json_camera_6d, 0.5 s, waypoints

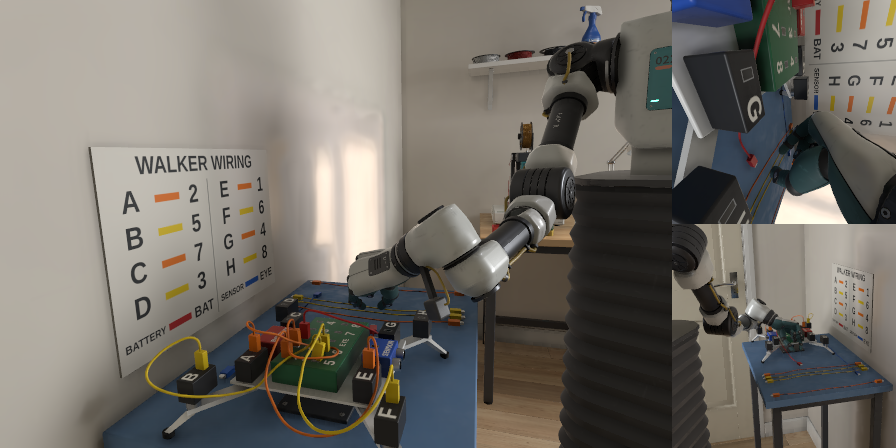R 65 145 712, 8 60 80, -100 2 9, 9, tips 15 30 124, 15 64 126, 6 44 74, -10 40 66, -21 39 60. Base. Camera 324, -4 -99 -16
{"arm": {"position": [0.065, 0.145, 0.712], "rotation": [-0.039, 0.803, -0.595, -0.996, 0.018, 0.089], "gripper": 0.009, "thumb": [0.015, 0.030, 0.124], "index": [0.015, 0.064, 0.126], "middle": [0.006, 0.044, 0.074], "ring": [-0.010, 0.040, 0.066], "little": [-0.021, 0.039, 0.060]}, "base": [0.000, 0.000, 0.000]}

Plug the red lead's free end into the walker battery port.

{"arm": {"position": [0.067, 0.194, 0.737], "rotation": [-0.038, 0.801, -0.597, -0.995, 0.022, 0.092], "gripper": 0.009, "thumb": [0.015, 0.030, 0.124], "index": [0.015, 0.064, 0.126], "middle": [0.006, 0.043, 0.074], "ring": [-0.010, 0.040, 0.066], "little": [-0.022, 0.039, 0.060]}, "base": [0.000, 0.000, 0.000]}
